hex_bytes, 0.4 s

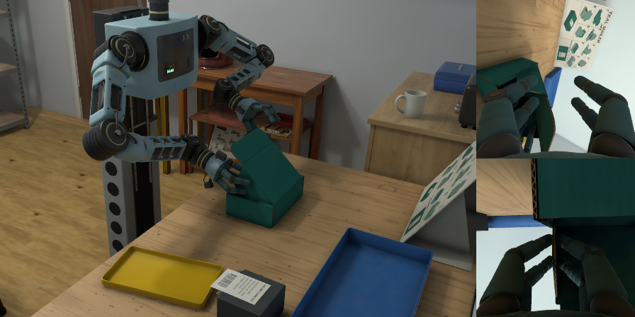R 42 683 1297, 82 33 -46, 49 -2 87, 0, tips 18 -9 130, 19 5 131, -19 6 131, -19 -7 130. L 121 596 1556, 73 38 -56, 43 -90 -4, 50, tips 18 33 131, 19 -33 131, -19 -33 131, -19 32 131. Base. Camera 798, 1 42 91, 100 -3 0

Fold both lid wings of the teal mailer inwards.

800800800800800800FFF8008008008008008008008008008008008004437D087E7ED7A59108DA800800800800800800800800800800800800800800800
